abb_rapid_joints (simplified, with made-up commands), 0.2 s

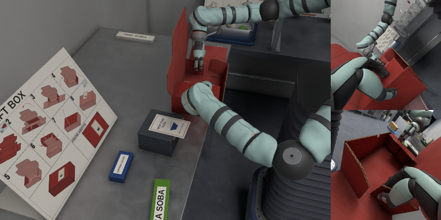R joints 58 30 -39 63 115 -94 -36, 544 -102 836, -6 0 -100, -5 100 0, 0, tips 12 30 103, 17 39 104, 3 40 103. L joints 38 48 -31 93 127 -72 -42, 475 139 883, 2 -38 -93, -8 92 -38, 34, tips 13 -18 104, 17 -64 105, 3 -67 105. Torso joints 244. Base. Camera 367 947 1556, 22 -71 -67, -96 -29 -1
T_ROB_R: MoveAbsJ [58.3,29.9,-38.8,62.7,115.1,-93.5,-36.1], v10, fine, tool0;
T_ROB_R: g_MoveTo 0.0;
T_ROB_R: Set_thumb [12.5,30.3,103.0];
T_ROB_R: Set_index [17.1,39.0,103.6];
T_ROB_R: Set_middle [3.0,39.8,103.2];
T_ROB_L: MoveAbsJ [38.2,48.5,-31.2,93.1,127.0,-72.4,-42.0], v10, fine, tool0;
T_ROB_L: g_MoveTo 34.4;
T_ROB_L: Set_thumb [13.1,-18.3,103.9];
T_ROB_L: Set_index [17.4,-63.6,104.5];
T_ROB_L: Set_middle [3.4,-67.1,104.7];
Set_torso [244.4];
Set_base [0.0,0.0,0.0];

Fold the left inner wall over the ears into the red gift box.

T_ROB_R: MoveAbsJ [57.9,29.5,-38.8,61.9,114.8,-93.2,-37.1], v20, fine, tool0;
T_ROB_R: Set_thumb [19.3,64.2,83.0];
T_ROB_R: Set_index [15.4,17.4,88.6];
T_ROB_R: Set_middle [4.7,30.1,97.1];
T_ROB_L: MoveAbsJ [38.5,47.3,-31.7,92.8,126.1,-71.7,-41.9], v40, fine, tool0;
T_ROB_L: g_MoveTo 46.3;
T_ROB_L: Set_thumb [12.8,-11.1,104.3];
T_ROB_L: Set_index [18.0,-71.5,105.6];
T_ROB_L: Set_middle [3.3,-68.1,104.9];
Set_base [0.0,-0.2,0.0];
